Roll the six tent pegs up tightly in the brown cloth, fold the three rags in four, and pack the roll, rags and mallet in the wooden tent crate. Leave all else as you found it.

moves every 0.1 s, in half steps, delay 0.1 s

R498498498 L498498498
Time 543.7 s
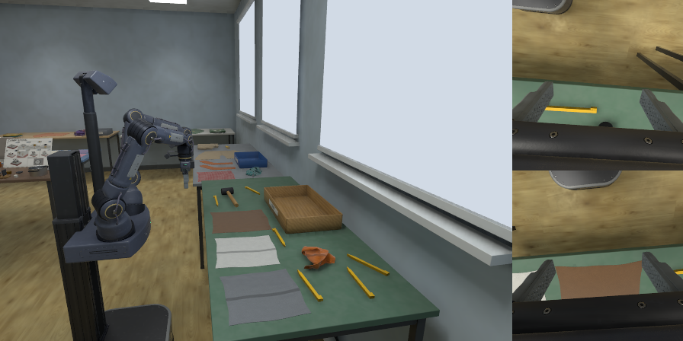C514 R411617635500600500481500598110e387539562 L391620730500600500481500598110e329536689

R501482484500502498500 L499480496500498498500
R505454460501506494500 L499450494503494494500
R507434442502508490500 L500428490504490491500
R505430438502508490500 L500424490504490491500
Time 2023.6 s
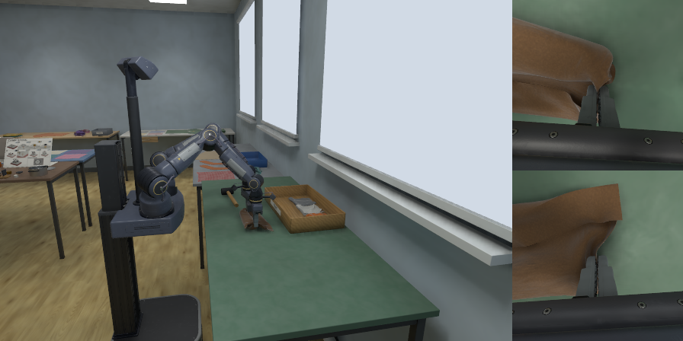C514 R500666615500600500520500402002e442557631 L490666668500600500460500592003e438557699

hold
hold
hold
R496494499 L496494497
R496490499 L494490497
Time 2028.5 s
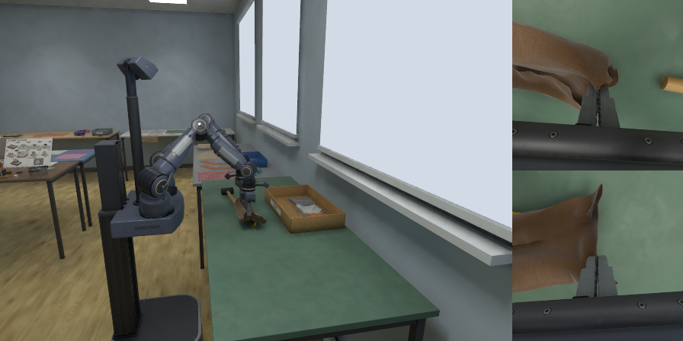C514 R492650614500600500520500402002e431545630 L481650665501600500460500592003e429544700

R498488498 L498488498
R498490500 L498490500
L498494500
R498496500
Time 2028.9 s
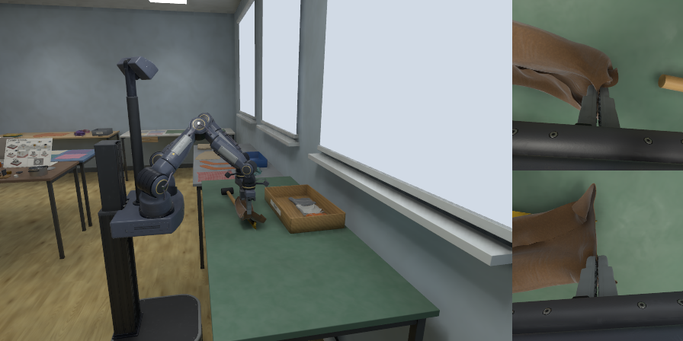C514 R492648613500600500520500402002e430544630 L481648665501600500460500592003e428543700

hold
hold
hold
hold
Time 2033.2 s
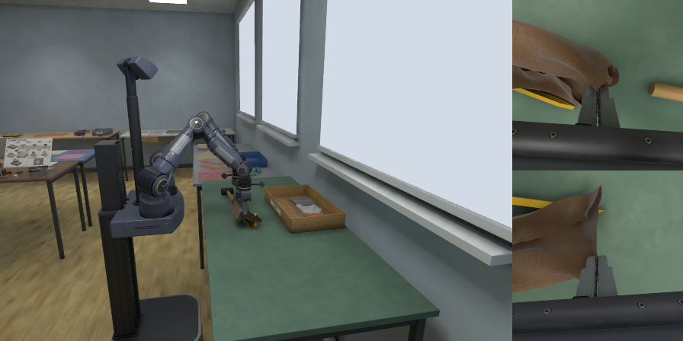C514 R487650616500600500520500402002e427542632 L476650668500600500460500592003e426541702

R499514484 L499514484
R497520493 L497518495
R496522499 L498520500
R496522499 L496522499
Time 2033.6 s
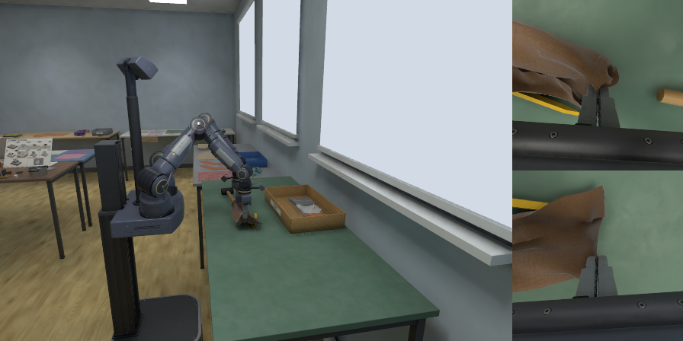C514 R487654613500600500520500402002e430544630 L476654665501600500460500592003e428543700

R498522500 L496522499
R498522498 L498522500
R498518500 L498520500
R498516500 L498516500
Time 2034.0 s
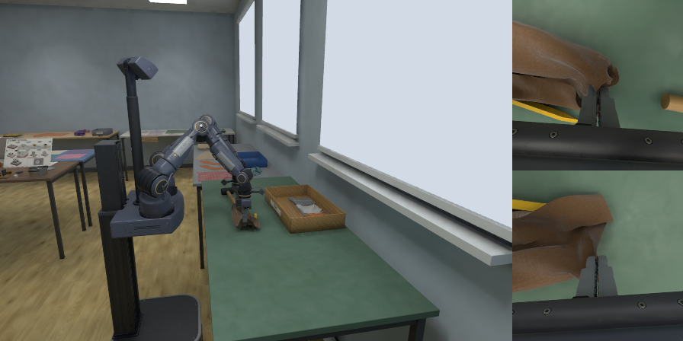C514 R487659613500600500520500402002e432546631 L476659665500600500460500592003e430545699

R498514500 L498514500e509514504
R498516498 L498516500
R498516498 L498516500
R498514500 L498514500
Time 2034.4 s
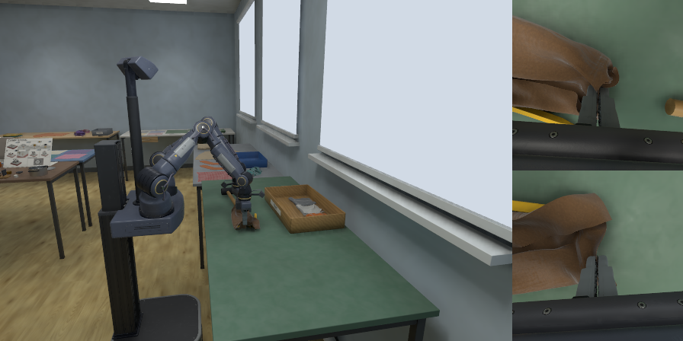C514 R487662613500600500520500402002e434548631 L476663665500600500460500592003e432548699

R498508500 L498508500
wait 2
L498498500
hold
R498502500 L498502500
R498504500 L498504500
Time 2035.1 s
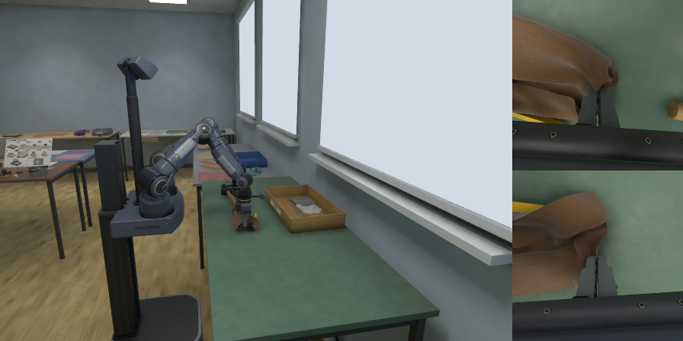C514 R487664613500600500520500402002e435549631 L476664665501600500460500592003e433549699

R498506500 L498506500
R498506500 L498506500
R498508500 L498508500
R498508500 L498508500
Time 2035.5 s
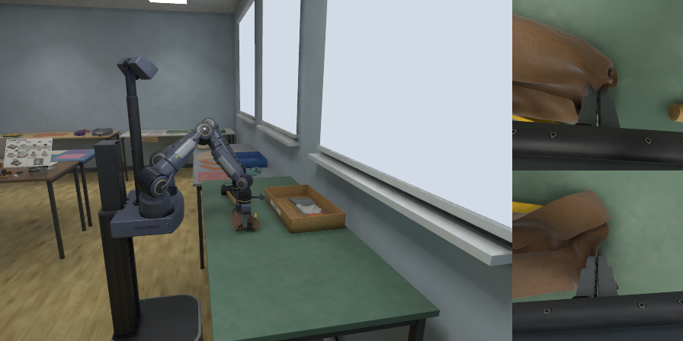C514 R487665613500600500520500402002e435550631 L476665665501600500460500592003e434550699

R500506500 L498506500
R500504500 L500504500
R498504500 L500504500
R498498500 L498498500
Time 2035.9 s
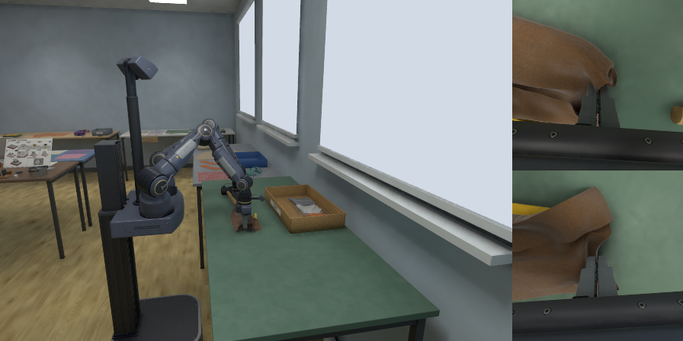C514 R487667613500600500520500402002e436551631 L476667665500600500460500592002e434550698

hold
hold
hold
hold
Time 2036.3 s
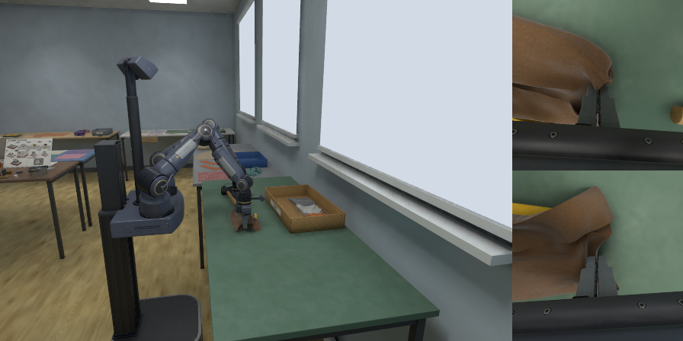C514 R487667613500600500520500402002e436551631 L476667665500600500460500592003e434550698

hold
R499496494500500500510 L497496504500500500510
R500494488500500500520 L496496509500500500520
R501496486 L496496513
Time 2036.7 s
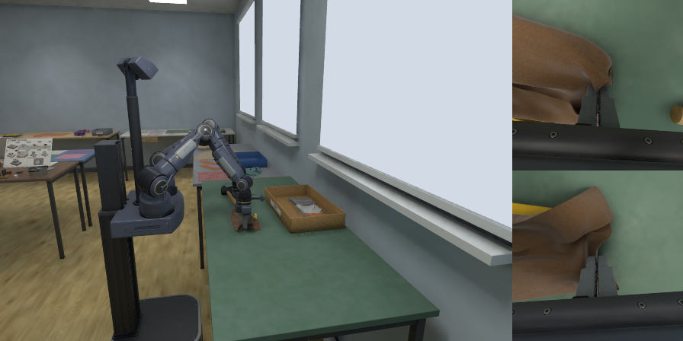C514 R487667613500600500521500402002e436551631 L476667665500600500460500592003e434550699

R501496486500500500524 L496496513500500500523
R501494486 L496494511
R501492486500500500516 L496492509500500500507
R500486488 L496486509
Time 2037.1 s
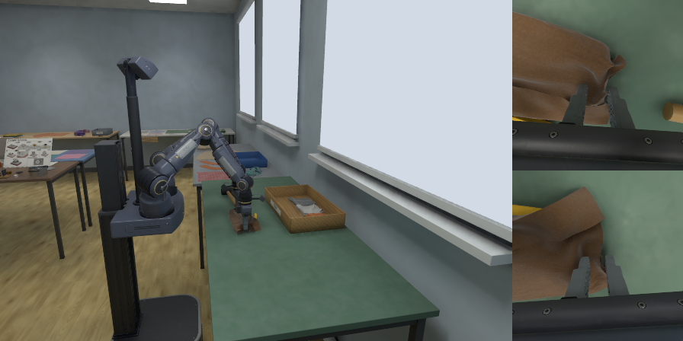C514 R487666610499600500521500402026e437550629 L475666668500600500460500592026e433549701

R500478488 L496478511
R500468490 L496468509
R499464492 L497464508
R501474496 L497474504
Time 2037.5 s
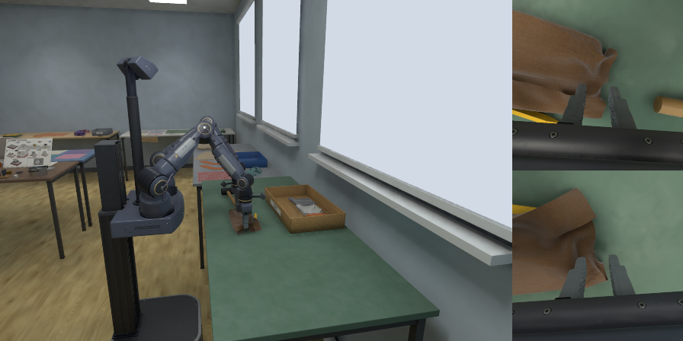C514 R488662607499600500521500402028e436547628 L475662671500600500460500592028e430547703

R498490498498500500503 L498490500502500500503
hold
hold
hold
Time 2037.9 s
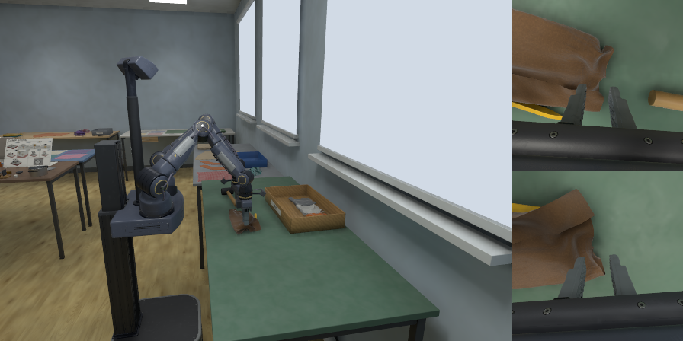C514 R488658607500600499521499402031e435546628 L475658671500600500460500592030e429545703

hold
hold
hold
hold
R498500500
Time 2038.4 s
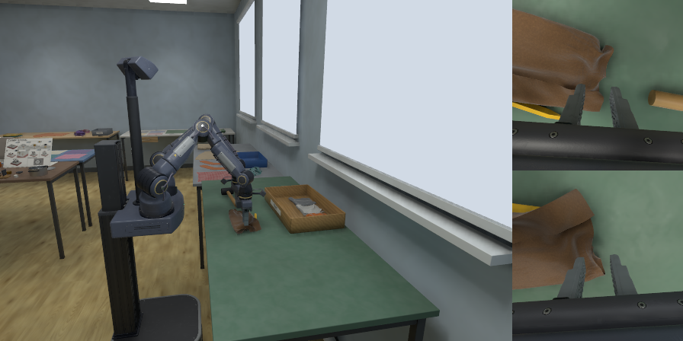C514 R488659607500600499520499402031e435546628 L475659671500600500460500592031e429545703

hold
R498500500
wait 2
R500496500502514500500 L500496502498516498500
R504492501502526500503 L500492502498530498503
R504490501500532502500 L502492502500536498500
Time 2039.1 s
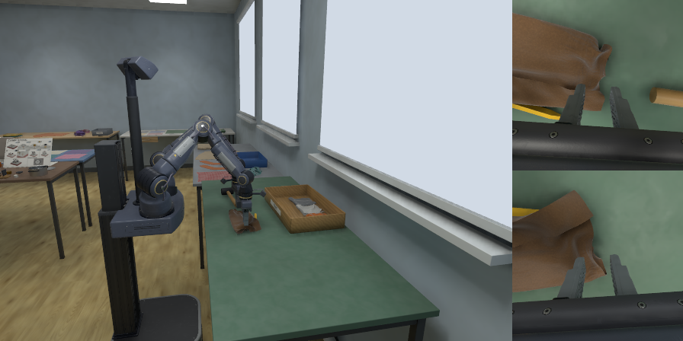C514 R488658607499600500514500401031e435546628 L475658671501600500467501594031e428545703

R504492501500532502504 L502492502500538498500
R504492503502532500500 L502492502500536498500
R504490503502532500506 L502492502500536498500
R504490501500532502500 L502492502500538498500
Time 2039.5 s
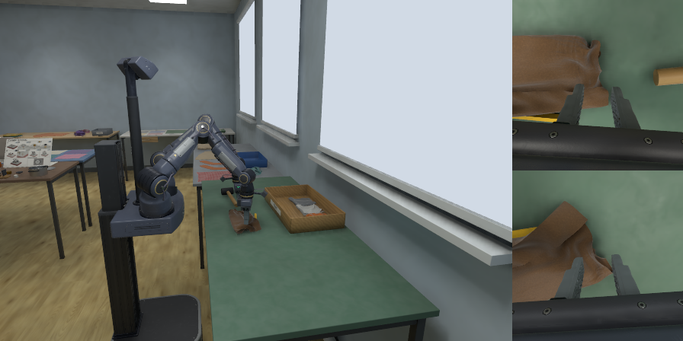C514 R489657608498600501490501401037e434548630 L476657672502600499494501600034e428545706

R504492501500532502500 L504492503500536498503
R504492501502532502500 L504492503500536498500
R504490503502532502503 L502492502498536498500e498512522
R504490501500534502500 L502490502498536498500
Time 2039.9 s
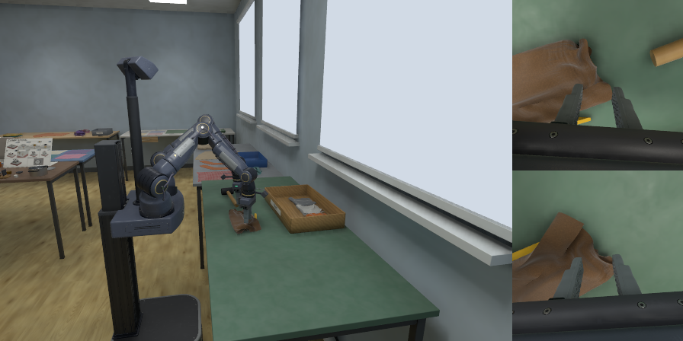C514 R491655608497600502467501406040e434549632 L477655673503600499521501598037e427546709

R504492501500534502500 L502492502500538498503
R504494501502532502500 L502492500500538498500
R504494499502532500503 L502492500500536500500
R504494501502532500500 L502492502498536500500
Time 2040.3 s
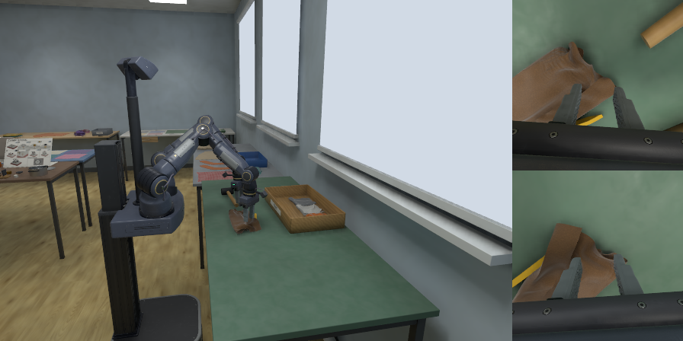C514 R492654608496600503445500417043e434551633 L478654673504600497547501588040e426547713

R504496503502532500500 L502496502498536498504
R506498501502532500500 L502498502498536498500
R506498499502532502503 L502498500498536498500
R504498499502532502500 L502496502498536498500
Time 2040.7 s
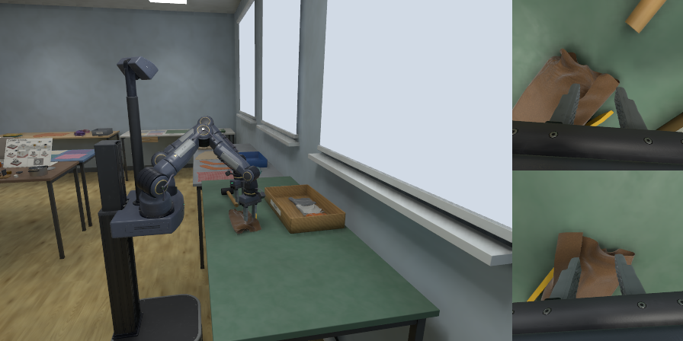C514 R493653609497600505426501432046e435552634 L478653674504600495569501572044e426549716

R504498501502532500500 L502496502498536500503
R506496501502532500500 L502496502498536500500
R506496501502532500503 L502498500498536498500
R506498499502532500500 L502498500498538498500e503518519
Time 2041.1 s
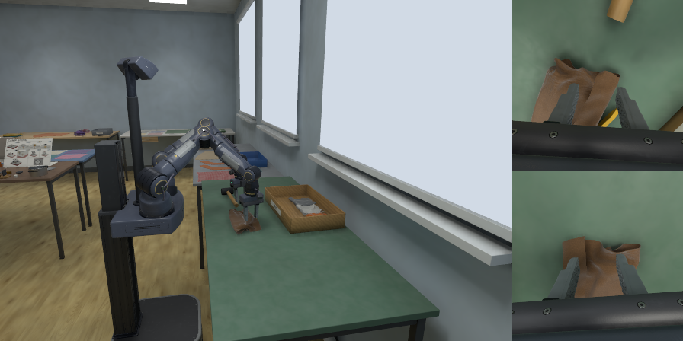C514 R495653609497600507412501452049e436554634 L479653675503600493586501551047e425551719

R504498499502532500500 L502496502498536498503
R504498501502532502500 L502496502498536500500
R504498501502530502500 L500498502498534500500
R504498499502518500500 L500498500498522500500
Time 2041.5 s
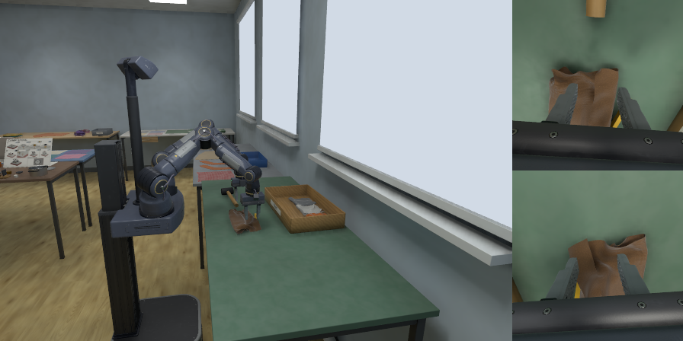C514 R496652610498600509403500474049e436555635 L480652675502600490597501526050e425554723

R500498498500506500500
hold
hold
R509506506496500497496 L507510497504498499495
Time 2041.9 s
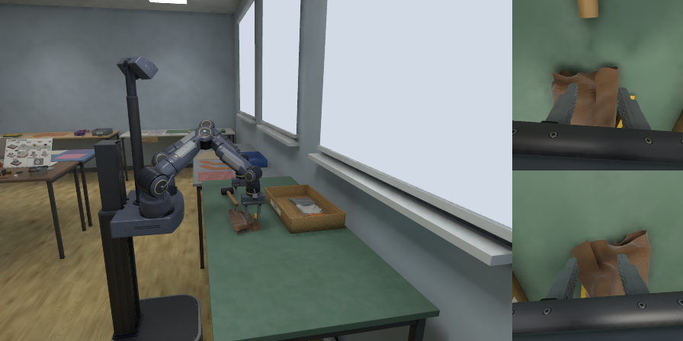C514 R496652609498600509402500480049e436556635 L480652675501599490598501520050e426555724

R520516514494500497491 L515522497508498499490
R525522519492500499500 L519528497510500502500
R526522515492500499485 L519528497510500502484
R523520516492500499500 L517526497510500500500
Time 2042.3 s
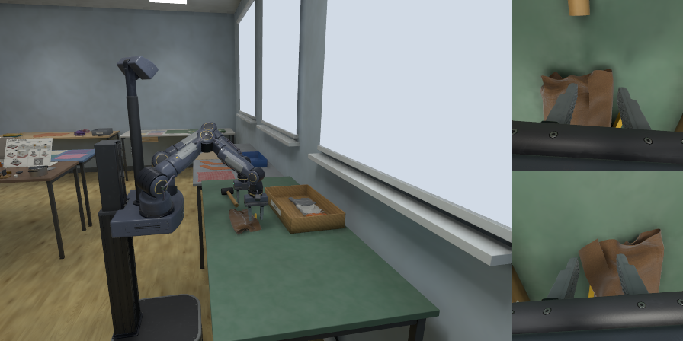C514 R501656612499600505402500480039e437560637 L483657675501600495598500520045e429558720

R522518514492500499500 L515524497510500500500
R513512508 L510514500
R504504503
R498498500500500498500 L498498500
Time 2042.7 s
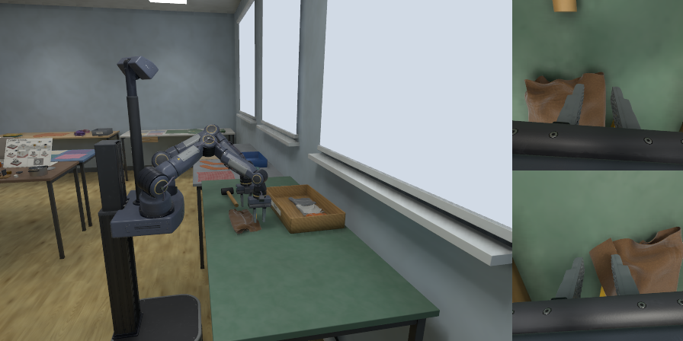C514 R505660615500600500402500480034e439566639 L487661675500600501598500520034e434561716

hold
hold
R497506493500500500510 L495504495500500500506
R496512487500500500515 L493510493500500500509
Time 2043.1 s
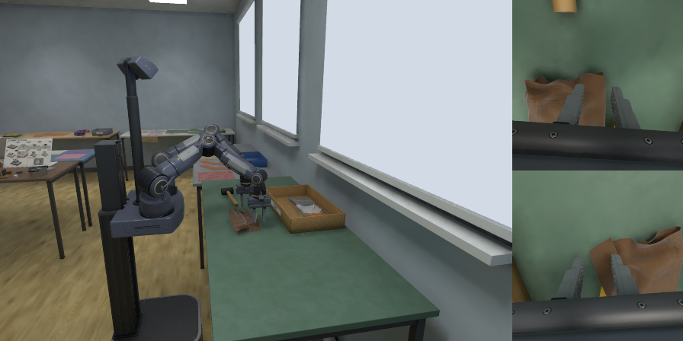C514 R505659615500600500402500479034e439566640 L486661675500600500598499520034e434561716

R495516485 L491514492
R496516489 L495512495
R495520495 L496514497
R496520497 L498516498
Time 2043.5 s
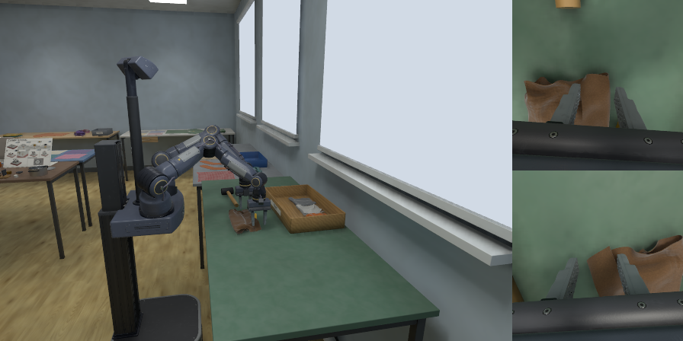C514 R504663613500600500402500479049e440567639 L485664674500600500598500520043e435562715

R498520500 L498516500
R500518500 L498512500
R498512500 L498506500
hold
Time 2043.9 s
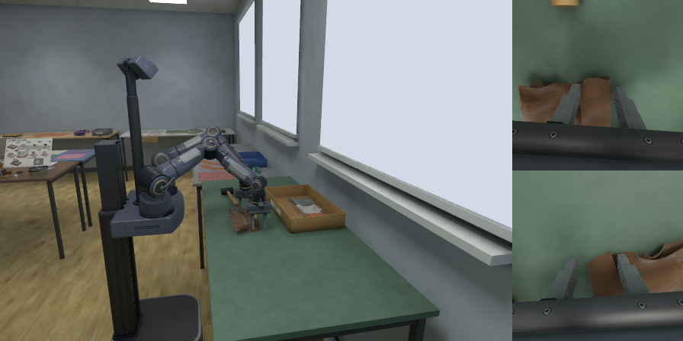C514 R504668613500600500402500480049e441569639 L485668674500600500598500520043e436564715

hold
hold
hold
R498500498 L498500498
R498502498 L498504498
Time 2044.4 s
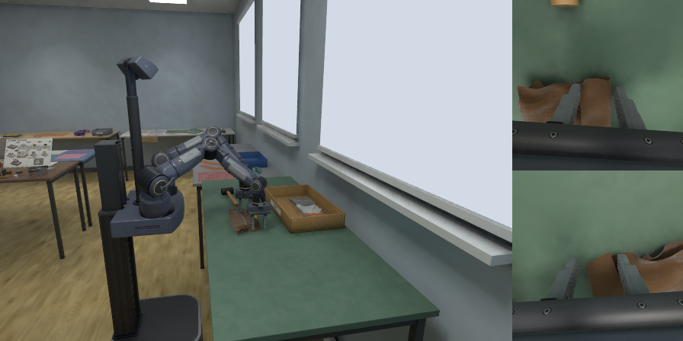C514 R504668613500600500402500479049e441570639 L485668674500600500598500520043e436564715

R498506498 L498506500498500502500
R498506500500500502500 L498506500
R498506500 L498506500
R498506500 L498506500e504512503
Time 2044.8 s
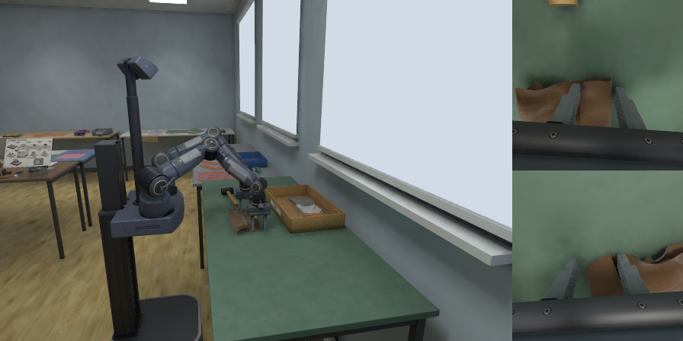C514 R504669613499600500402499479049e442571639 L485669674499600499598501520043e436565715

L498504500e503514505
Le502506500
hold
hold
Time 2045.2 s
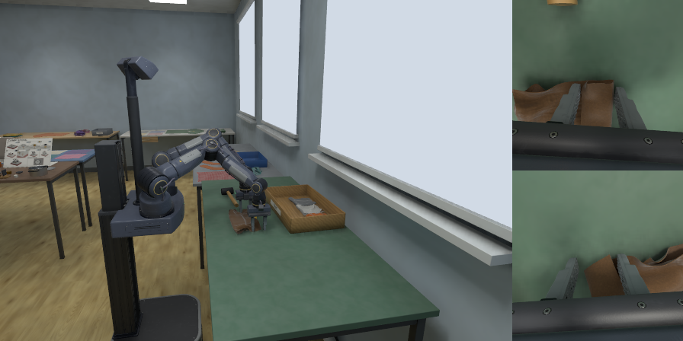C514 R504670613499600500402499479049e442571639 L485670674500600499598501520043e436567716

hold
R498500498 L498500498500500500505
R498502498 L498502498
R498504500 L498502500
R498504500 L498502500
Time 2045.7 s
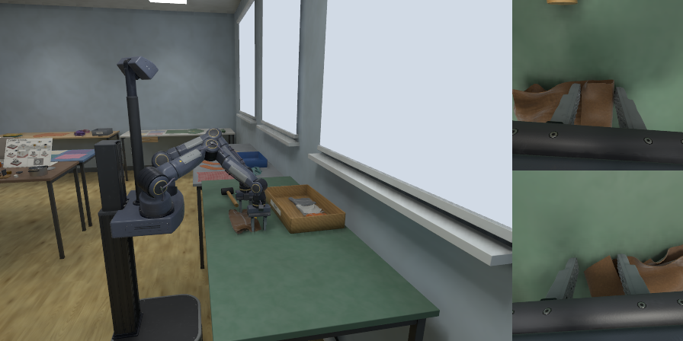C514 R504670612499600500402499480049e442571639 L485670673499600499598501520043e437567716

R498504500 L498504500
hold
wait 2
R498504500500500498495 L498502500500500500496
hold
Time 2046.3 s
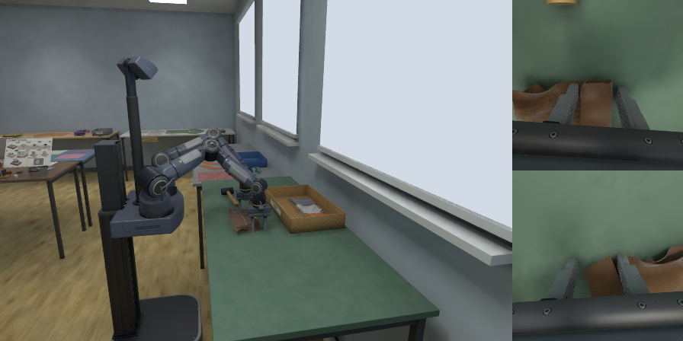C514 R504671613499600500402499479049e442572639 L485671674499600499598501520048e437567716

R498502500
R498502500500502500500
hold
hold
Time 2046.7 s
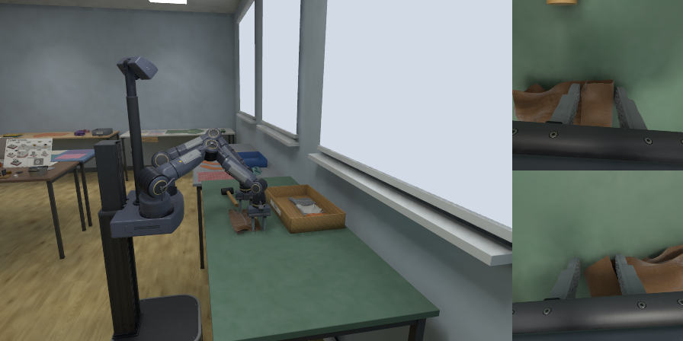C514 R504671613499600500402499480044e442572639 L485671674499600499598501520044e437567716

R498504498500500498496 L498504500500498498496
R496504497 L496502499
R496502497500500500496 L496502499500500498495
R494502497 L494502497
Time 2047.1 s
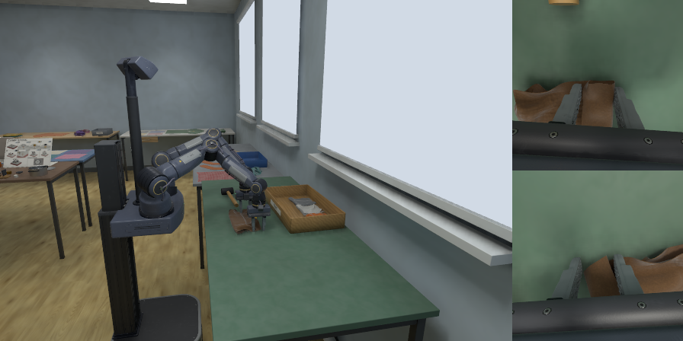C514 R504671612499600500402499480036e442572639 L485670674499600499598501521035e436567716

R494502497500500498494 L494502497500500500496
R494504499 L494504499
R494502499500500500497 L494502499500500500496
R492502499
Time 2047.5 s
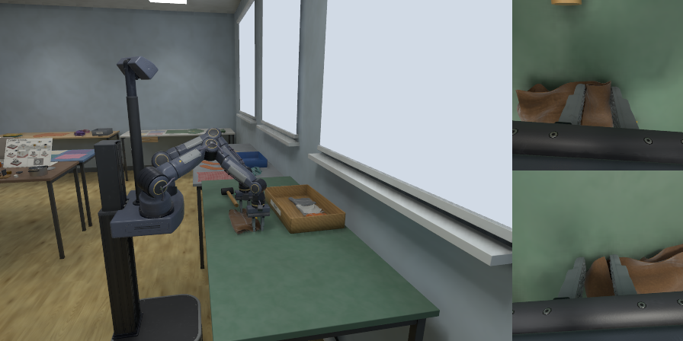C514 R503671612500600500402500480027e442571639 L484670673499600499598501521027e436566716

R494504497500500500496 L496502499500500498496
R494504497 L494502499
R494502497500500498496 L494502499500500500496
R492502497 L494502499
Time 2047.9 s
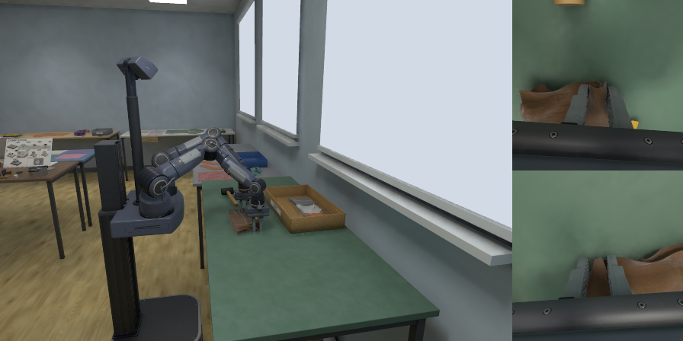C514 R502671612499600500402499480019e442571639 L483670673500600499598500521019e436566716

R492504499500500500496 L494502499502500500496
R492504499 L492502497
R494502499500500500496 L494502497500500500496
R492502497 L494504499
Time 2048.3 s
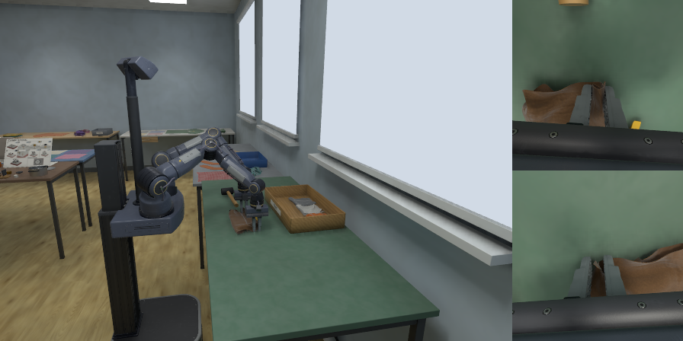C514 R501671612499600500402499480012e441570640 L483670673499600500598501521012e436565715

R494504497500500500497 L494502499500500500497
R492504499 L492502499
R494504499500500500497 L494504499500500500497
R492502499 L494504499
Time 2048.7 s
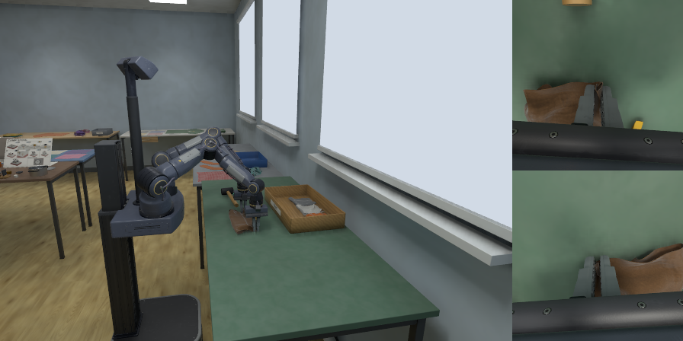C514 R501671612500600500402500480003e441570640 L482670673500600499598501521003e436565716

L492502499
R494504497
R492504497 L494504499
L494504499
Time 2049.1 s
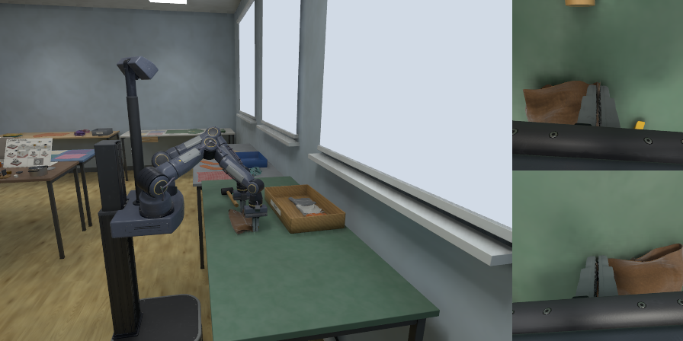C514 R500671612500600500402500480003e440570640 L481670673500600499598500521003e436565716

R492502499 L492502499
R494504499
hold
hold
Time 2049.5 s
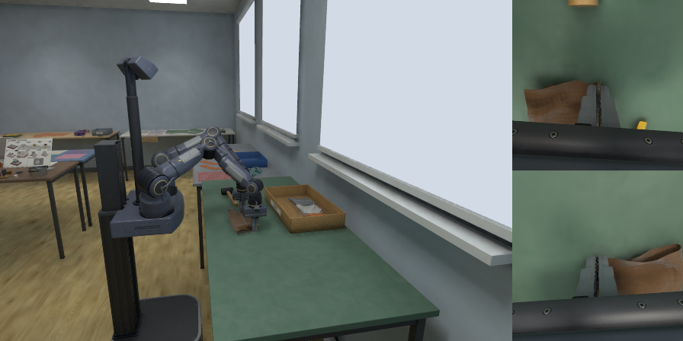C514 R499671612500600500402500480003e440569640 L481670673500600499598501521003e435564716

R496504499500500500497 L498504500500500500497
hold
hold
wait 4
R494492499 L496492499
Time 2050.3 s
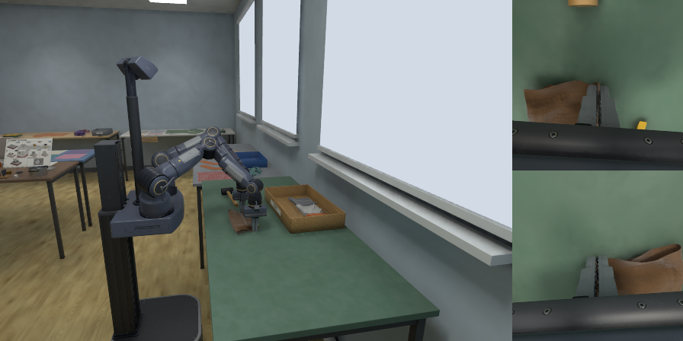C514 R499671612500600500402500480002e440569640 L481670673500600499598501521003e435564716

R490480500 L494482497
R488470500 L494476497502500498500
R486470499 L492474497
R482472497 L489476496
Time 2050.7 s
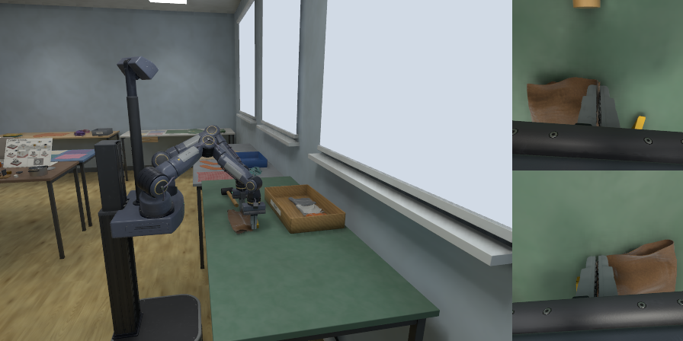C514 R498666612500600500402500480002e438567641 L480667672500600500598500521003e434562716

R482474497 L487476496
R482474497 L487476496
R482474499 L487478494
R480474498 L485478493
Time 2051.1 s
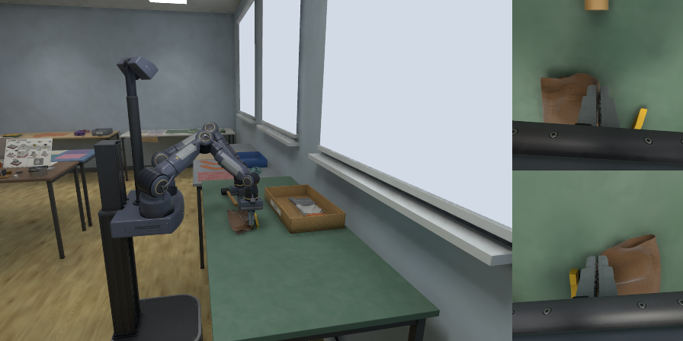C514 R494661611500600500402500480002e434562641 L478662672500600500598500521003e432558716

R480476498 L485478495
R476480496 L483480495
R474482495 L481484494
R475482493 L479484494
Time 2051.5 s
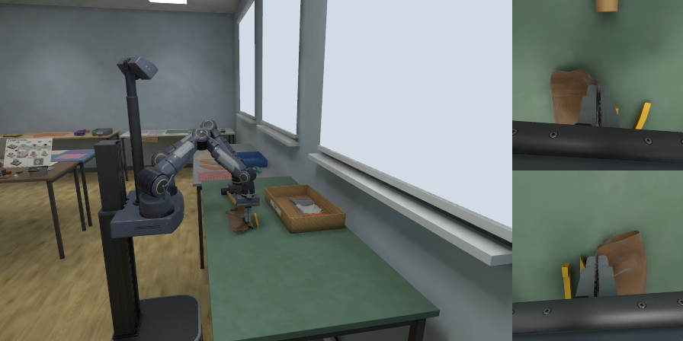C514 R490656611500600500402500480002e430558642 L475658671500600500598500521003e430554716

R475482493 L479484494
R474482495 L479484494
R472484495 L479484494
R472484495 L479486494
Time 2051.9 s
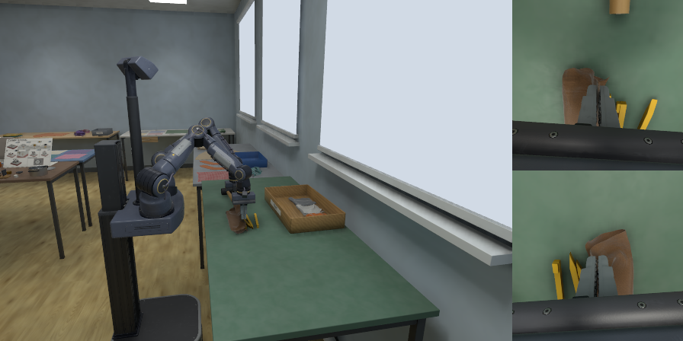C514 R485653610500600500402500480002e426554642 L470655670500600500598500521003e427551716

R476484496 L481486494
R484488497 L487490496
hold
hold
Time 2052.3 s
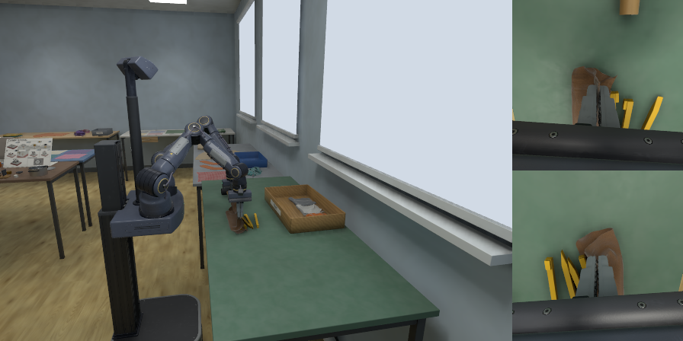C514 R481650610500600500402500480002e422551642 L467653669500600500598500521003e425548716

L498500500
hold
R494498497 L494498499
R483498495500500502500 L484496497500500502500
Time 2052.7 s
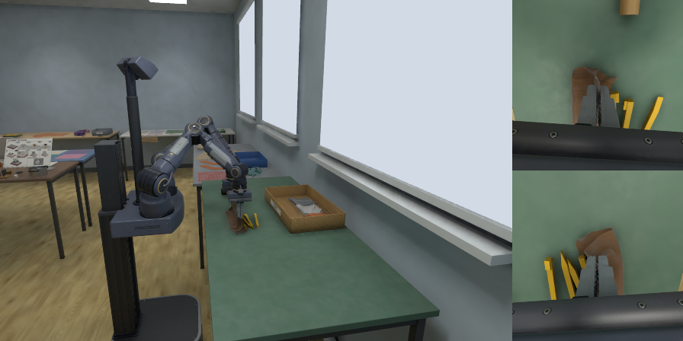C514 R481650610500600500402500480002e422551642 L467653669500600500598500521003e425548716

R471496493 L473492493
R463496491500500502500 L467492492499500504500
R463496491499500504500 L465492492e490496508
R463496491 L465492492499500504500e490496508
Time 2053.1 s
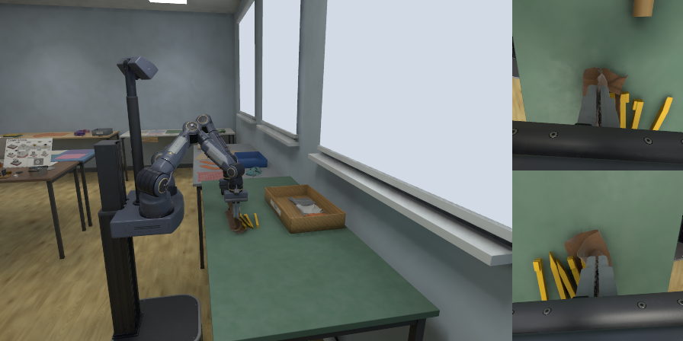C514 R475650608498600500402498480002e420549642 L462652668498600500598502521003e423546716

R465496492499500504500 L465492492
R465496492 L467492492497502504500
R465498492499500504500 L467494492497502504500
R465500492 L467498492499500506500
